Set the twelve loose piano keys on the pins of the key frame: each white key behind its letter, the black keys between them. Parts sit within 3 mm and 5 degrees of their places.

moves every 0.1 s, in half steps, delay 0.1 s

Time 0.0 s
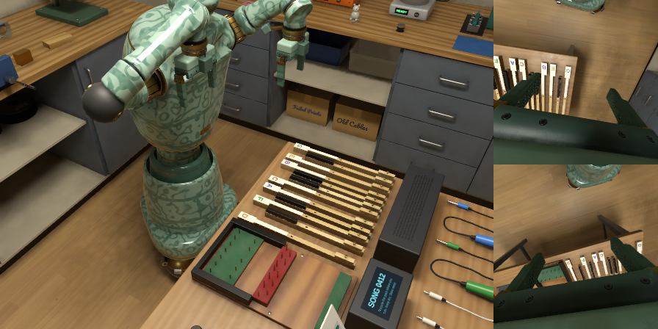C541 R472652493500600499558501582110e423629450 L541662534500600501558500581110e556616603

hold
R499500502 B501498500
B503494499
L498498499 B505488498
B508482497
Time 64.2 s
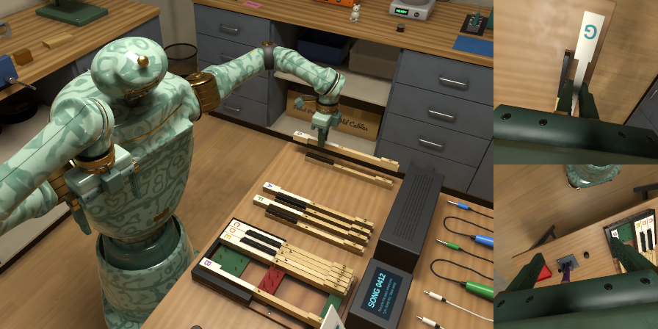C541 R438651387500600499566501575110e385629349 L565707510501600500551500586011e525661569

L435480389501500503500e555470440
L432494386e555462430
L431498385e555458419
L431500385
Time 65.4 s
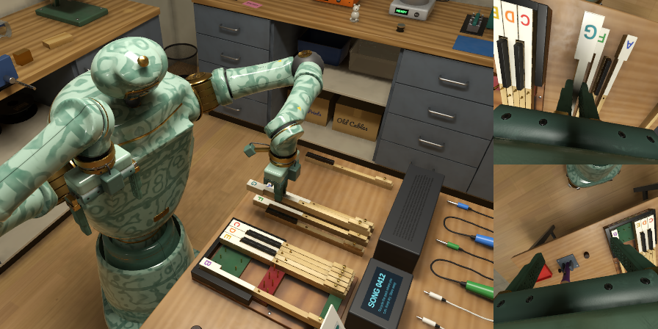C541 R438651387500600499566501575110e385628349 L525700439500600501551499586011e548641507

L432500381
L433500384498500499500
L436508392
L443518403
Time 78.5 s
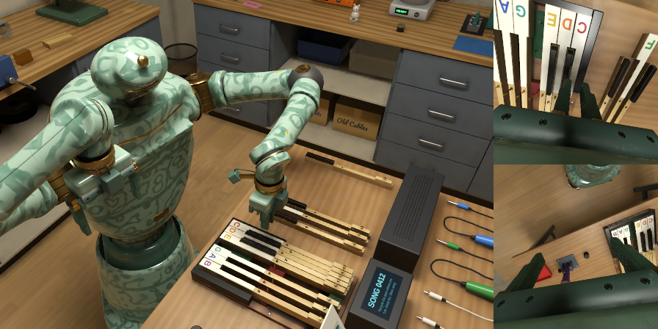C541 R438651387500600499566500575110e385629349 L519703424500600499551501586016e544640489

L564500602
L563500599
L559506593
L555514583
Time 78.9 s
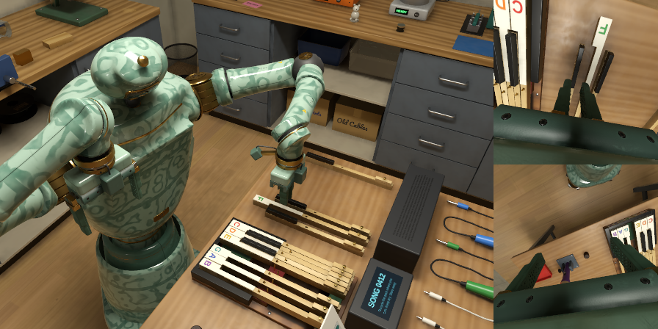C541 R438651387500600499566500575110e385629349 L532703445500600499551501586016e549644513

L537522556
L519526532
L508518512
L502508505
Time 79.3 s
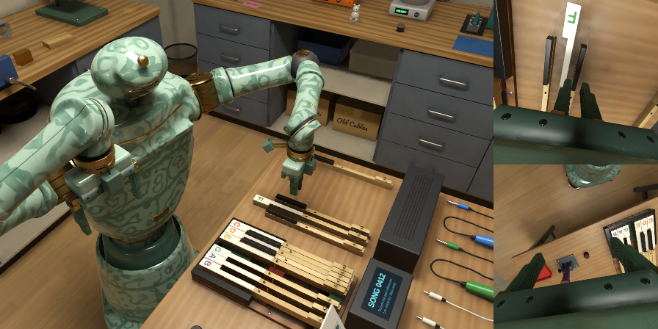C541 R438651387500600499566501575110e385629349 L539708455500600500551500586016e548648526

hold
hold
L501516498
L502534496
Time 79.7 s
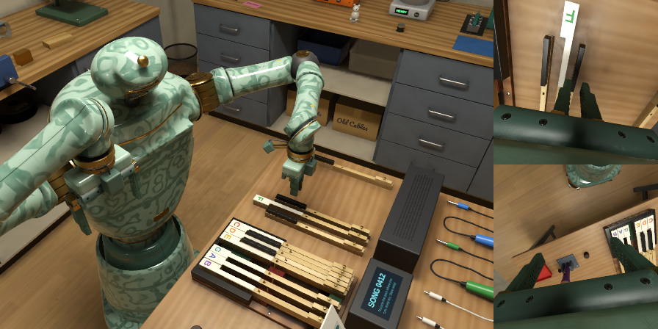C541 R438651387500600499566501575110e385629349 L539709455500600500551500586016e548649527

L501542498
L498540499
L497532501
L497522501
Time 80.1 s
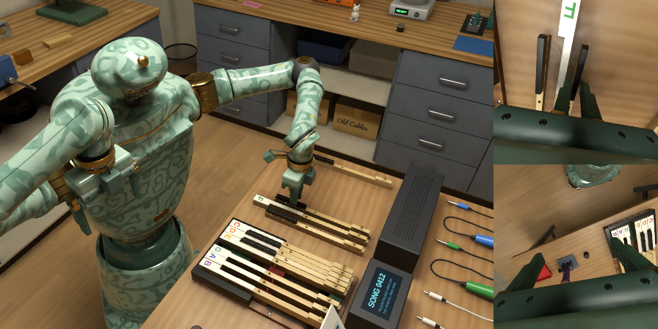C541 R438651387500600499566501575110e385629349 L539717455500600500551500586016e549653526

L500510500
L500504500
hold
hold
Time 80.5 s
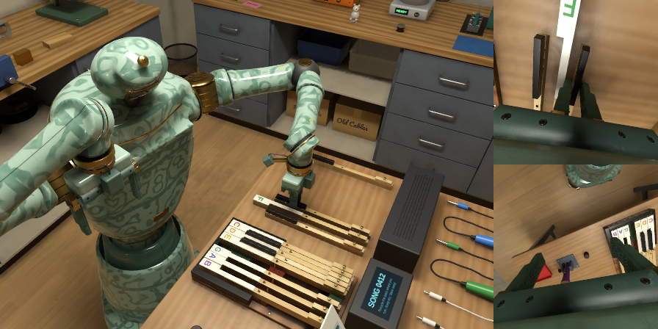C541 R438651387500600499566501575110e385629349 L540720455500600500551500586016e549654526

L499498502500500500484
hold
hold
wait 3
L500472500
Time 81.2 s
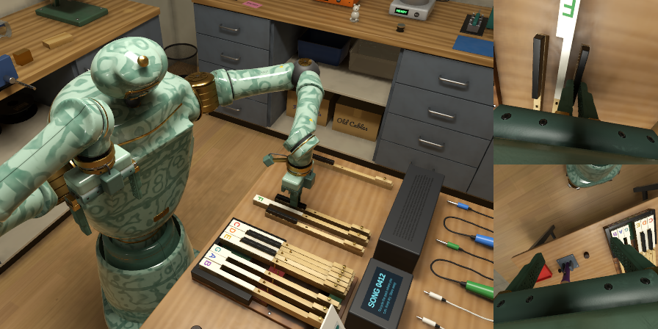C541 R438651387500600499566501575110e385629349 L540720455500600500551500586009e549654526

L498440499
L488408493
L473396480
L443418455
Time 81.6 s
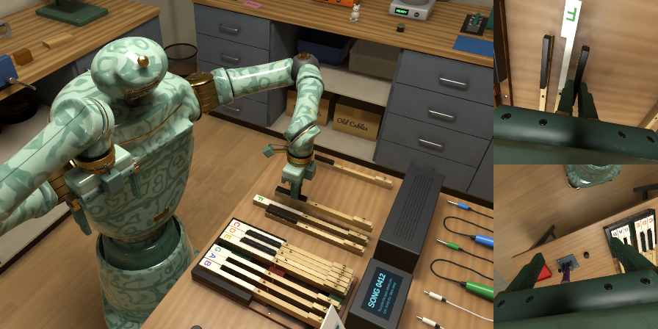C541 R438651387500600499566501575110e385629349 L539709454500600500551500586009e548649526

L416452431
L405480416
L408494408
L418500399
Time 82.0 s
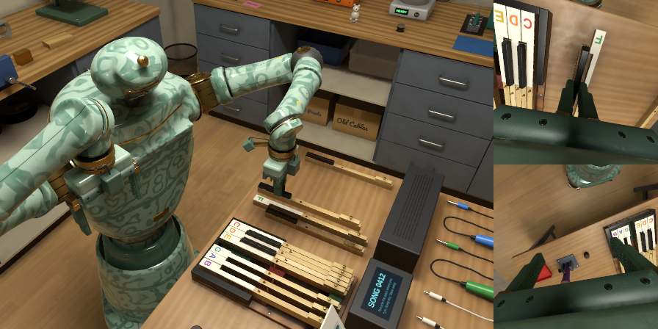C541 R438651387500600499566501575110e385629349 L524697441500600501551499586009e547638509

L432500388
L451500378
L466502373
L477508378e452526391
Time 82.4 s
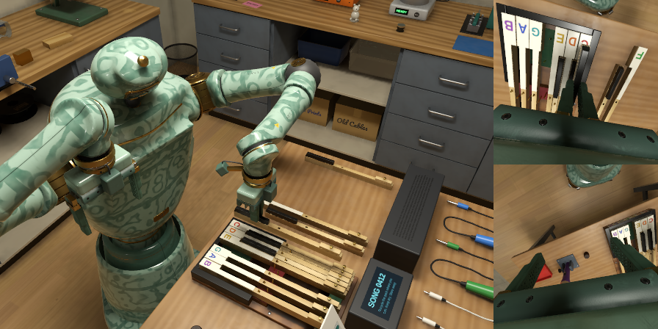C541 R438651387500600499566501575110e385628349 L510697418500600501551499586009e540634483

L480516390
L487528427
L494534463
L501524487
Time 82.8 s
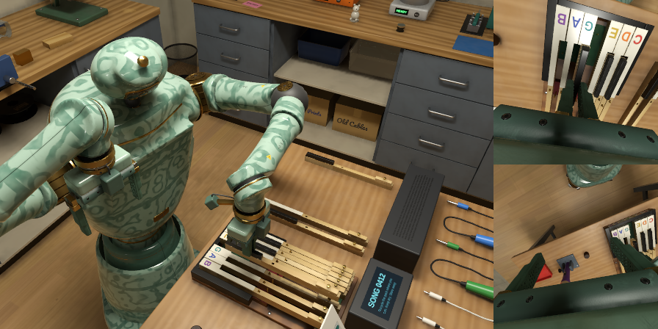C541 R438652387500600499566501575110e385628349 L505700396500600501551499586009e531639464

hold
hold
hold
L500502500
L500506500
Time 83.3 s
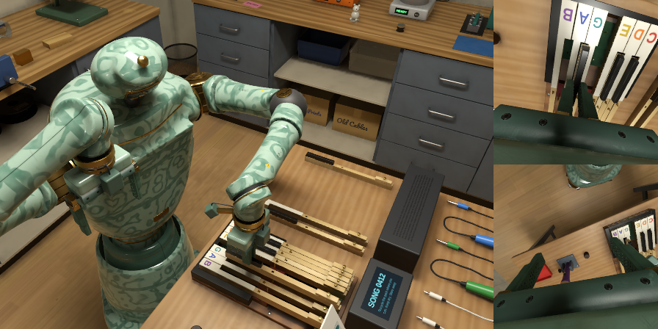C541 R438651387500600499566501575110e385629349 L505703395500600500551500586009e530642462

L500508500
L500508500
L500508500
L500510500
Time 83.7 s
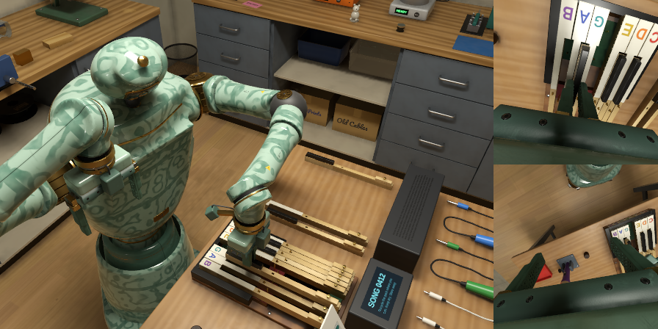C541 R438651387500600499566501575110e385629349 L505705394500600500551500586009e530643462

L499510502
L499510502
L499510502
L500510500
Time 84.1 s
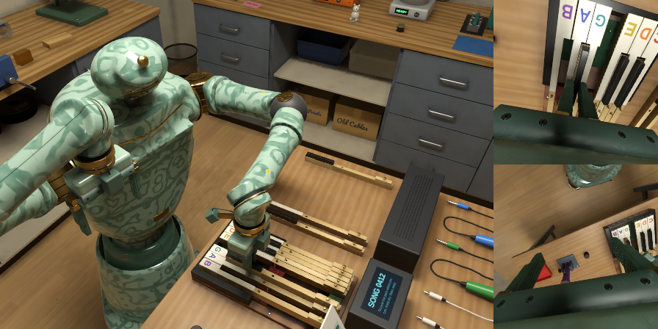C541 R438651387500600499566501575110e385629349 L505707394500600500551500586009e531644462

L500510500
L500510500
L499510502
L499508502
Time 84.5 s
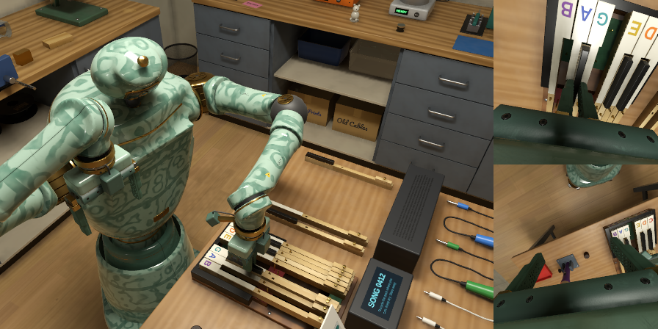C541 R438651387500600499566501575110e385629349 L505710394500600500551500586009e531646462

L500508500
L500510500
L497508501
L497504501
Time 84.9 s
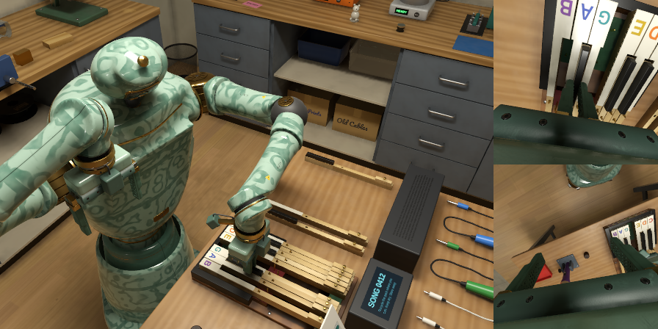C541 R438651387500600499566501575110e385629349 L506712394500600500551500586009e531647461

hold
L499500502500500500500
hold
hold
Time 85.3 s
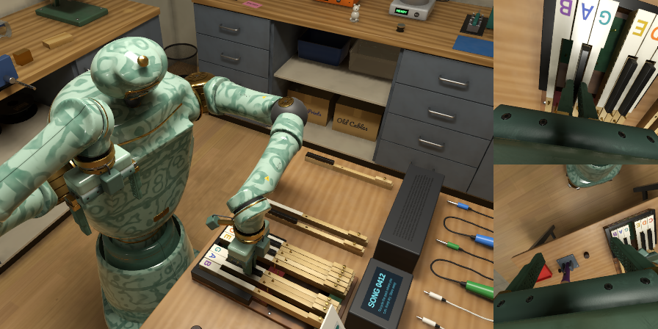C541 R438651387500600499566501575110e385629349 L505712394500600500551500586009e531647461

L500500500500500500510
L500500500500500500505
hold
hold
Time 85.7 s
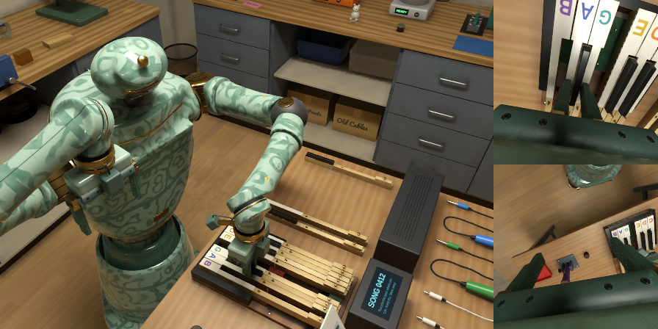C541 R438651387500600499566501575110e385629349 L505713394500600500551500586014e531647461

hold
hold
L499478502
L501458509
L515452537
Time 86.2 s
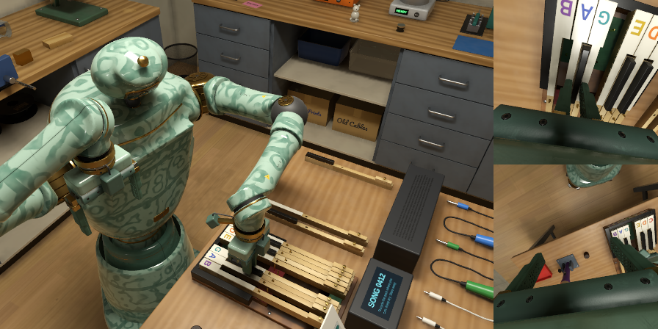C541 R438652387500600499566501575110e385629349 L505710394500600500551500586014e531646462

L531458567500500500511
L540474588
L541492595
L541500595
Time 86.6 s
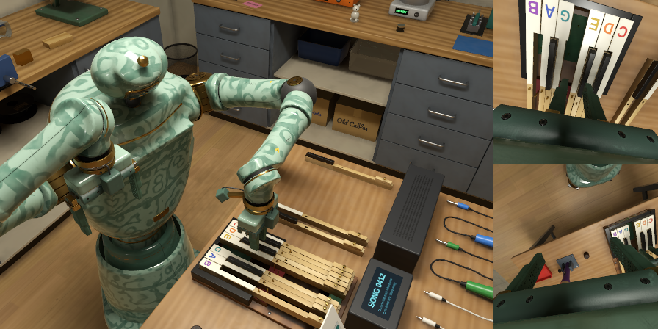C541 R438651387500600499566501575110e385629349 L512703409500600499551501586025e538640473

L543502595
L542502597
L542502597
L543502595
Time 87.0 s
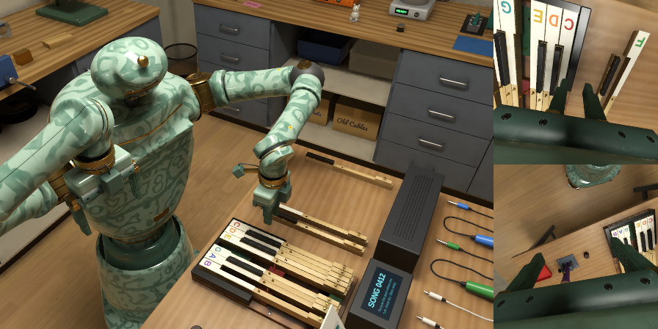C541 R438651387500600499566500575110e385629349 L521703428500600499551501586025e546640494

L544504594
L540514588
L533524576
L523530550
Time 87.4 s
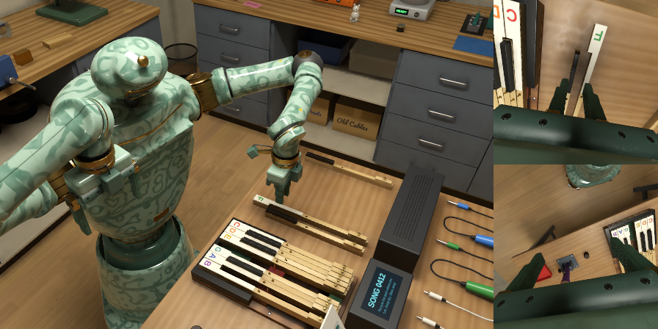C541 R438651387500600499566501575110e385629349 L530705447500600499551501586025e548643515

L510530523
L501520507
hold
hold
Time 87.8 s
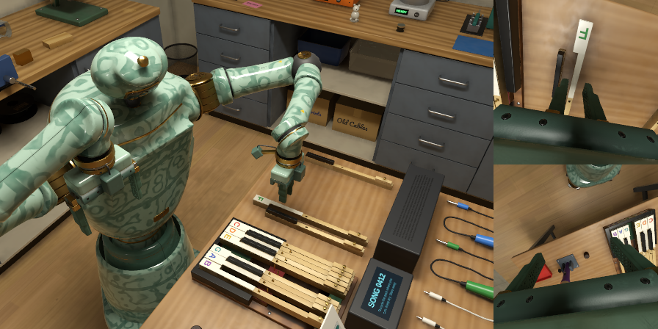C541 R438651387500600499566501575110e385629349 L532710452500600500551500586025e549647522

hold
L500518500
L502536501
L502544501
L500540500
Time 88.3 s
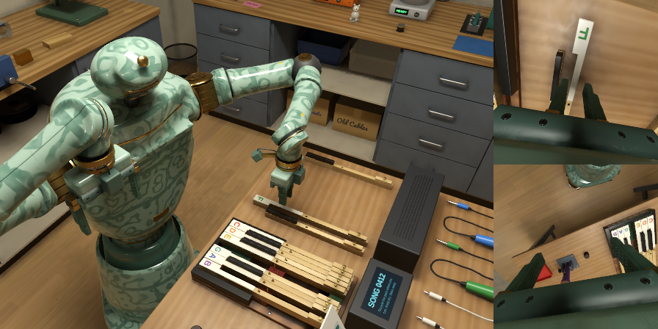C541 R438651387500600499566501575110e385629349 L532714452500600500551500586025e549649522

L498532499
L500522500
L500512500
hold
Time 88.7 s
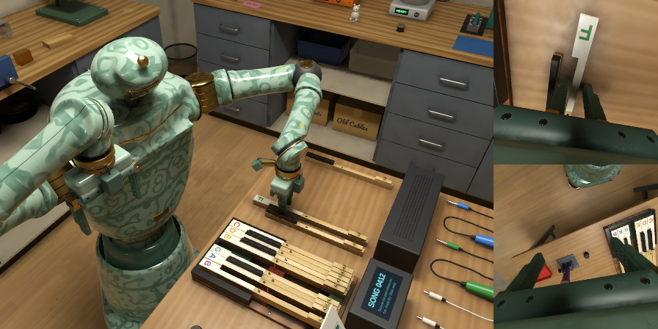C541 R438651387500600499566501575110e385629349 L532721452500600500551500586025e550653521

hold
L497498501500500500475
hold
hold
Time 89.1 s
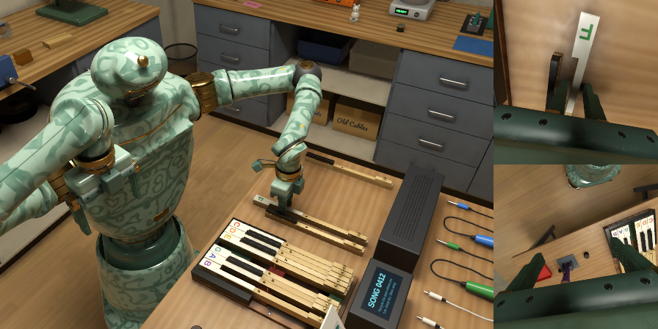C541 R438651387500600499566501575110e385629349 L532722452500600500551500586013e550654521

hold
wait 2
L500478500
L500452500
L498424499
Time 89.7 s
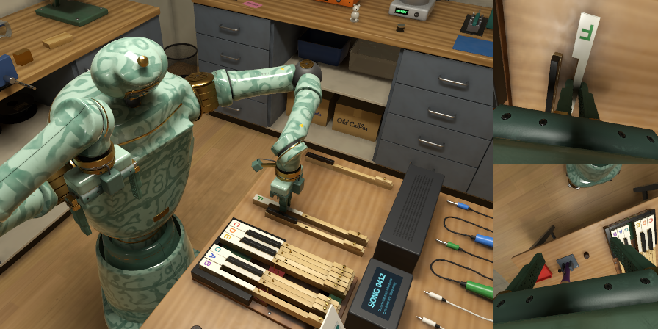C541 R438651387500600499566501575110e385629349 L532720452500600500551500586011e549653521

L492408492
L481416468
L467436443502500501500
L457462422e494468409
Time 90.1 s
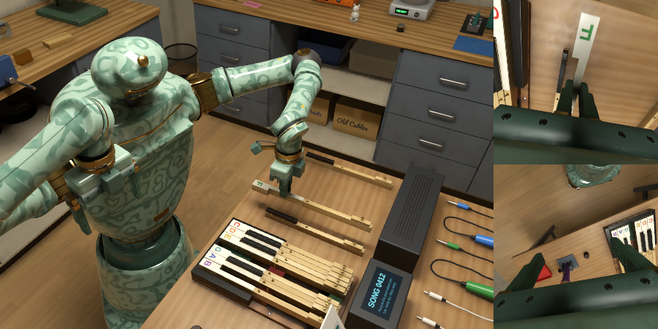C541 R438651387500600499566501575110e385629349 L530704449500600500551500586011e548643519

L450484412e492484399
L448496411
L448498410
L447500409
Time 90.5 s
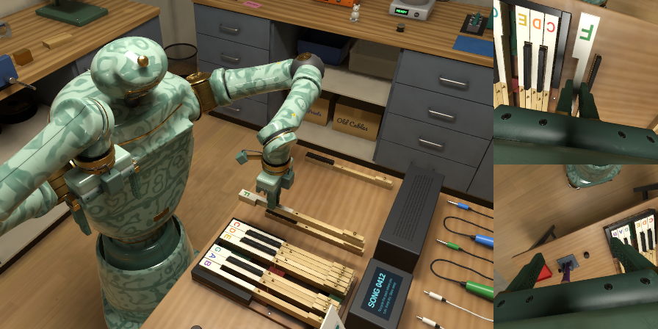C541 R438651387500600499566501575110e385628349 L521699431500600501551499586011e546638498

L448504410
L453512416
L459522427
L474528453
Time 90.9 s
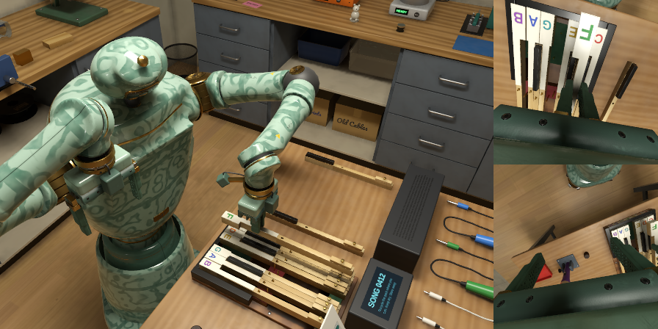C541 R438651387500600499566501575110e385628349 L510699413500600501551499586011e539637478

L489530478
L498520495
L500508500
hold
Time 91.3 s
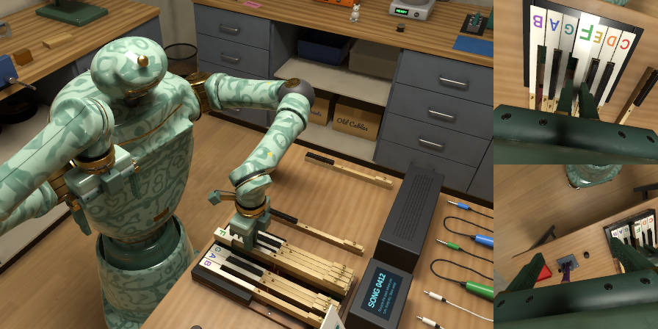C541 R438651387500600499566501575110e385628349 L506705406500600501551500586011e536640471

hold
hold
L500502500
L500506500
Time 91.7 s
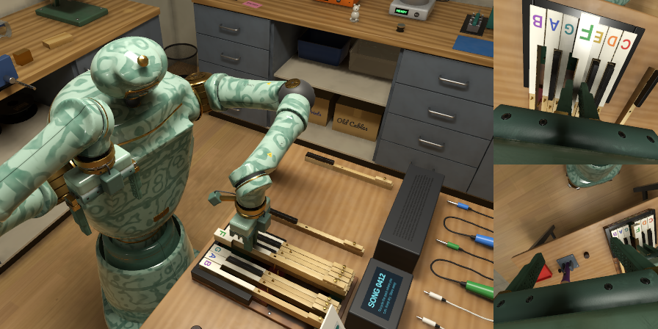C541 R438651387500600499566501575110e385629349 L506705406500600500551500586011e536640471

L500508500
L500508500
L499508502
L499510502
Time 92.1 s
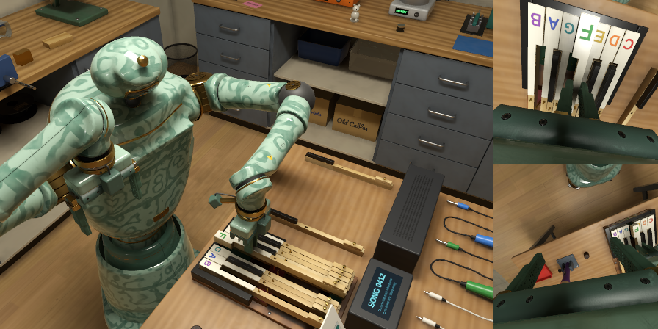C541 R438651387500600499566501575110e385629349 L506707406500600500551500586011e536641471

L499510502
L500508500
L500508500
L500508500
